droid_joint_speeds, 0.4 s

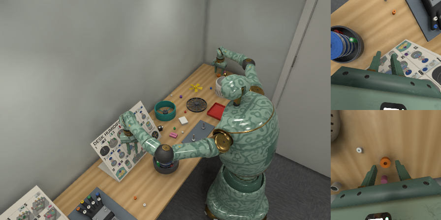R joints 122 65 -114 52 -111 102 -136, 552 -615 41, 0 -1 -100, 100 0 0, 52. L joints 142 60 -119 79 151 -144 22, 519 502 165, -23 26 -94, 74 67 1, 28. Torso joints 167. Base. Camera -160 983 1251, 47 -55 -69, -79 -61 -6

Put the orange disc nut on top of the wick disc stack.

[-0.16, 0.00, 0.05, -0.01, 0.08, -0.16, 0.07, 0.53, 0.00, 0.00, 0.00, 0.00, 0.00, 0.00, 0.00, 0.74, 0.000, 0.000, 0.000, 0.000]
